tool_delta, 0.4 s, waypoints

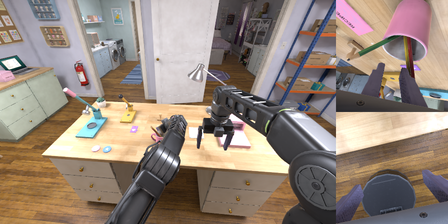R 201 490 433, 0 100 0, 100 0 -9, 110. L -54 620 714, -43 66 62, -76 11 -65, 29. Camera 758, 0 57 82, 100 0 0

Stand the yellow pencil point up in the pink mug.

R500500500500500500500 L493500489500500500507
